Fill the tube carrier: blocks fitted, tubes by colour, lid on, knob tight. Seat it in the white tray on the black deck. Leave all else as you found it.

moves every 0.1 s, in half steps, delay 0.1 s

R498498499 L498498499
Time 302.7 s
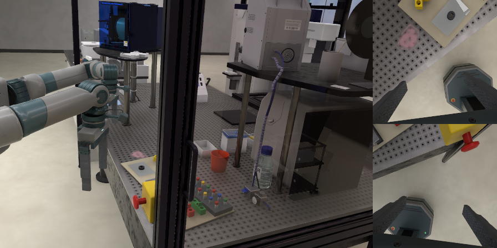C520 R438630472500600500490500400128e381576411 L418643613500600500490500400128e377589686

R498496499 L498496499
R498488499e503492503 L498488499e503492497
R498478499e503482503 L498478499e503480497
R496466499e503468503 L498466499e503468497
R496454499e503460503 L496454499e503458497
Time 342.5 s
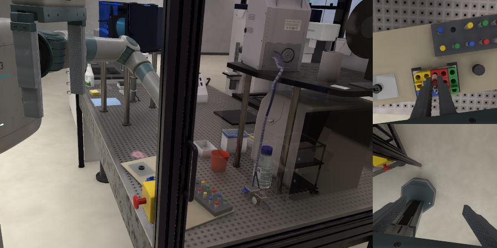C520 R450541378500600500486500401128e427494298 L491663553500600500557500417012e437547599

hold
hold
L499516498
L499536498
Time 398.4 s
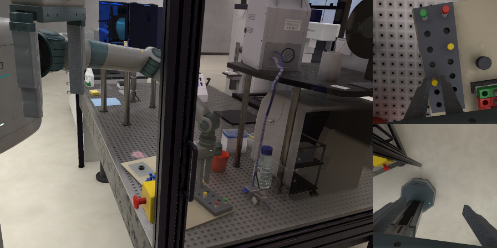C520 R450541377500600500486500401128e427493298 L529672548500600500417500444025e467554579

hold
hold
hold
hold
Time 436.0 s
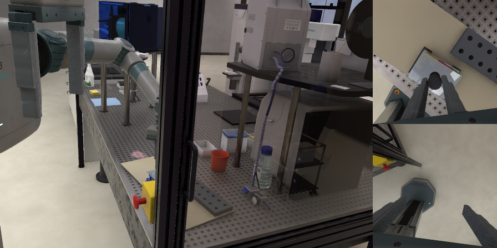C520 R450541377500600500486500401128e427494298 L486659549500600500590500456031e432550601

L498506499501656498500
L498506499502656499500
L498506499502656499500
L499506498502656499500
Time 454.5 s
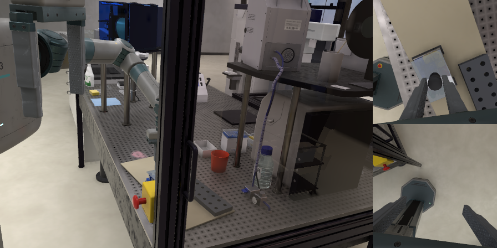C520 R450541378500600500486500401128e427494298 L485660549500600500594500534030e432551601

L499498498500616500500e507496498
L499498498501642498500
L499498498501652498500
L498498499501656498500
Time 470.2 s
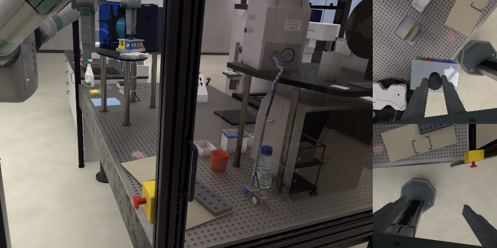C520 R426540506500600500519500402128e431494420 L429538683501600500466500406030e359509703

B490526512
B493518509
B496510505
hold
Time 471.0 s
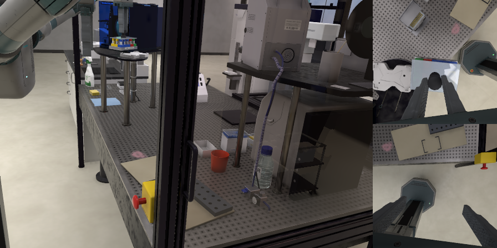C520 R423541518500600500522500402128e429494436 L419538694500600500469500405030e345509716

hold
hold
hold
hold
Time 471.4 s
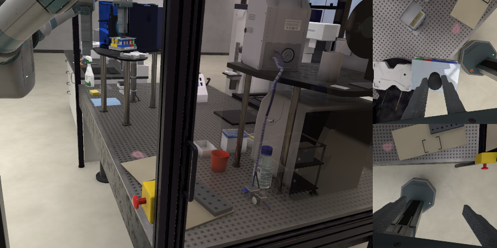C520 R422540519500600500522500402128e429493436 L418538695500600500470500405030e345509716

L502494513
L508494538e502496499
L516496574e505494497
L523498599e506482493
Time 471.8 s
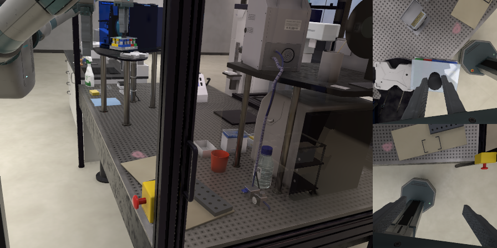C520 R422541518500600500522500402128e429493436 L419538698500600500469500405030e345509716

L527502619e507470490
L530504630e511460484
L529510632e521466485
L527516625e531480486
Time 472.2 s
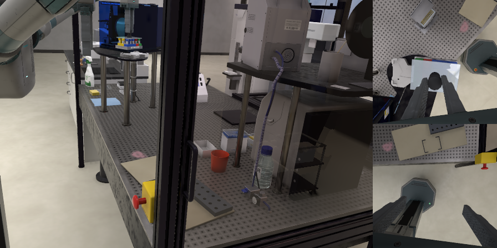C520 R422541519500600500522500402128e429493436 L425540719500600499469499405030e346504714

L522526601e531498493
L514532571e528504496
L508524542
hold
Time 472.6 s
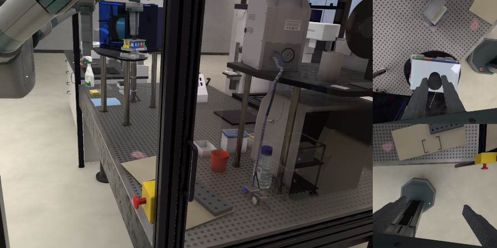C520 R422541519500600500522500402128e429493436 L428545733500600499470500405030e349504714

hold
hold
hold
hold
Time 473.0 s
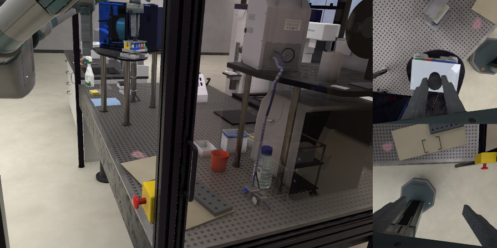C520 R422541518500600500522500402128e429494436 L429545734501600500470500405030e349505714

hold
hold
hold
L497494497
hold
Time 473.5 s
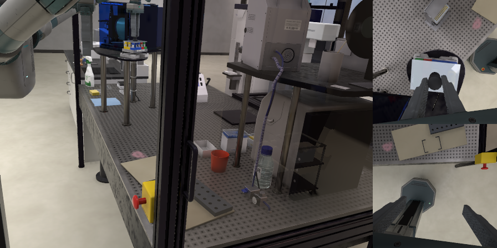C520 R422541519500600500522500402128e429494436 L429545734500600500470500405030e349505714

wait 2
L497500497
L496506499
L496510499
L497510497
L497508495
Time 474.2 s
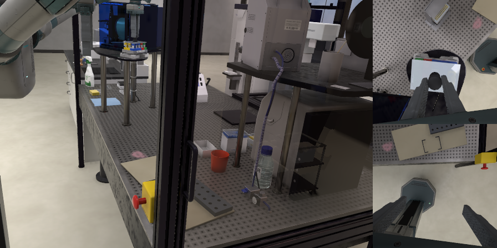C520 R422541519500600500522500402128e429494436 L428547735500600500470500405030e349505714

L497506495
hold
hold
L497496497
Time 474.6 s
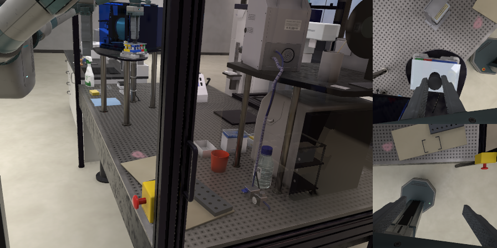C520 R422541519500600500522500402128e429494436 L428549735500600500469500405030e349506714

hold
hold
L497498495502500501518
L497492495
L495478494
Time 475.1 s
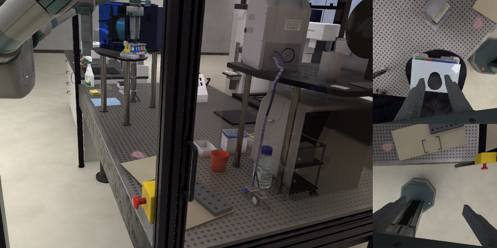C520 R422541518500600500522500402128e429494436 L428549734500600500470500405048e349506714

L490460493
L472438483
L450424472
L425426459e453484505
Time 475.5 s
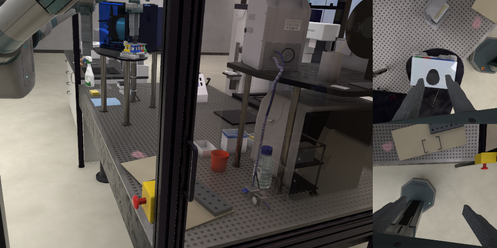C520 R422541519500600500522500402128e429494436 L427543733500600500470501405048e349505714

L402438450e428494510
L391456445e412494509
L389470444e408492506
L405484449498500501500e416494502
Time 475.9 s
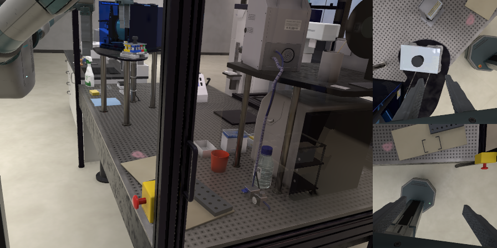C520 R422541518500600500522500402128e429493436 L413534727501600501470501405048e338504715

L425492459e435494500
L452498471e461496499
L474498482
hold
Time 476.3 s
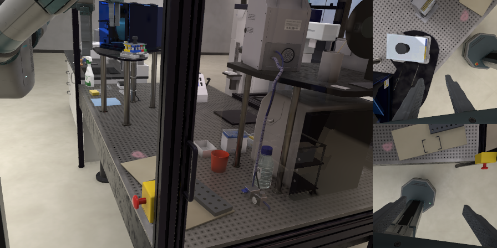C520 R422541518500600500522500402128e429494436 L401532721501600501470501405048e326503716

hold
hold
hold
hold
L497498497
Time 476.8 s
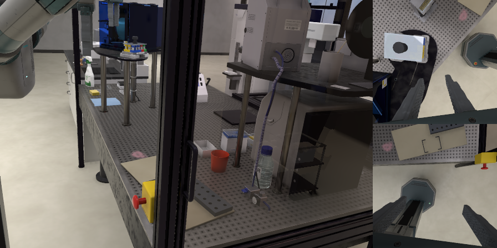C520 R422541518500600500522500402128e429494436 L401533721500600500470500405048e325503716

hold
hold
hold
hold
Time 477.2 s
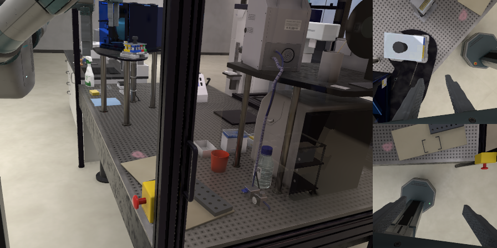C520 R422541518500600500522500402128e429494436 L401533721500600500470500405048e325503716

hold
hold
hold
hold
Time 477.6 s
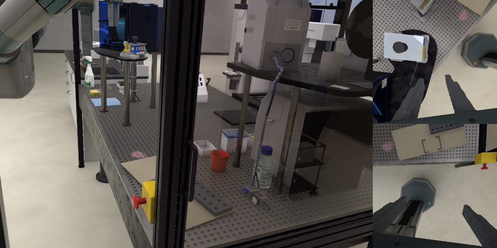C520 R422541518500600500522500402128e429494436 L401533721500600500470500405048e325503716

done
